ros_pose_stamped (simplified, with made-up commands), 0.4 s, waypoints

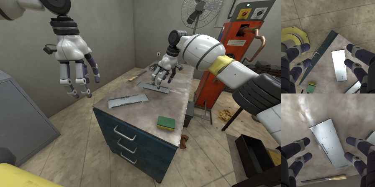R 922 20 79, 10 17 -98, -83 56 1, 119, tips 29 -72 234, 29 73 234, -29 72 234, -29 -72 234. L 541 407 202, 0 0 -100, 94 34 0, 120, tips 29 73 235, 29 -73 235, -29 -73 235, -29 73 235. Camera 187 22 461, 79 20 -58, 24 -97 0
right_pose: {position: {x: 0.9218, y: 0.0201, z: 0.0789}, orientation: {x: -0.466, y: 0.879, z: 0.051, w: 0.085}}
right_gripper: {position: 0.1193}
right_thumb: {thumb_x: 0.0291, thumb_y: -0.0723, thumb_z: 0.2342}
right_index: {index_x: 0.0295, index_y: 0.0726, index_z: 0.2343}
right_middle: {middle_x: -0.0295, middle_y: 0.0718, middle_z: 0.2344}
right_ring: {ring_x: -0.0295, ring_y: -0.0717, ring_z: 0.2344}
left_pose: {position: {x: 0.5415, y: 0.4070, z: 0.2017}, orientation: {x: -0.574, y: -0.819, z: -0.002, w: 0.001}}
left_gripper: {position: 0.1203}
left_thumb: {thumb_x: 0.0295, thumb_y: 0.0732, thumb_z: 0.2350}
left_index: {index_x: 0.0295, index_y: -0.0726, index_z: 0.2348}
left_middle: {middle_x: -0.0295, middle_y: -0.0726, middle_z: 0.2348}
left_ring: {ring_x: -0.0295, ring_y: 0.0726, ring_z: 0.2348}

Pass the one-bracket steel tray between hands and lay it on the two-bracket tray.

right_pose: {position: {x: 0.9185, y: 0.0006, z: 0.0708}, orientation: {x: -0.633, y: 0.774, z: -0.003, w: 0.002}}
right_thumb: {thumb_x: 0.0290, thumb_y: -0.0723, thumb_z: 0.2342}
right_index: {index_x: 0.0295, index_y: 0.0719, index_z: 0.2344}
right_middle: {middle_x: -0.0295, middle_y: 0.0719, middle_z: 0.2344}
right_ring: {ring_x: -0.0295, ring_y: -0.0719, ring_z: 0.2345}
left_pose: {position: {x: 0.5414, y: 0.4070, z: 0.2016}, orientation: {x: -0.574, y: -0.819, z: -0.001, w: 0.000}}
left_gripper: {position: 0.1205}
left_thumb: {thumb_x: 0.0295, thumb_y: 0.0730, thumb_z: 0.2350}
left_index: {index_x: 0.0295, index_y: -0.0731, index_z: 0.2348}
left_middle: {middle_x: -0.0295, middle_y: -0.0731, middle_z: 0.2348}
left_ring: {ring_x: -0.0295, ring_y: 0.0730, ring_z: 0.2348}
